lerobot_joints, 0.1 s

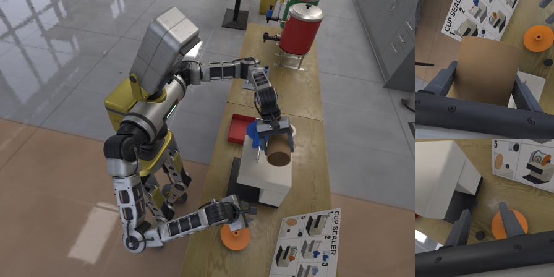R joints 27 37 -17 111 -117 79 1, 494 -167 264, 44 54 -72, 60 -77 -21, 46. L joints 94 30 -75 99 -105 77 -15, 532 38 417, 49 -31 -81, -87 -19 -45, 82. Torso joints 464. Base. Camera 449 -582 1134, -19 61 -77, 93 36 5
{"right_j1.pos": 27.3, "right_j2.pos": 36.9, "right_j3.pos": -17.4, "right_j4.pos": 111.2, "right_j5.pos": -117.1, "right_j6.pos": 79.1, "right_j7.pos": 0.6, "right_grip.pos": 42, "left_j1.pos": 93.9, "left_j2.pos": 30.2, "left_j3.pos": -75.3, "left_j4.pos": 98.7, "left_j5.pos": -105.0, "left_j6.pos": 77.2, "left_j7.pos": -14.5, "left_grip.pos": 75, "t1.pos": 464.1, "forward.pos": 0.0, "left.pos": 0.0, "turn_left.pos": 0.0}

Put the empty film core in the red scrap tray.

{"right_j1.pos": 34.9, "right_j2.pos": 33.8, "right_j3.pos": -15.4, "right_j4.pos": 110.3, "right_j5.pos": -111.8, "right_j6.pos": 87.3, "right_j7.pos": 17.8, "right_grip.pos": 42, "left_j1.pos": 95.2, "left_j2.pos": 38.0, "left_j3.pos": -72.4, "left_j4.pos": 98.3, "left_j5.pos": -99.0, "left_j6.pos": 79.8, "left_j7.pos": -23.5, "left_grip.pos": 65, "t1.pos": 464.1, "forward.pos": -0.1, "left.pos": 0.0, "turn_left.pos": 0.0}
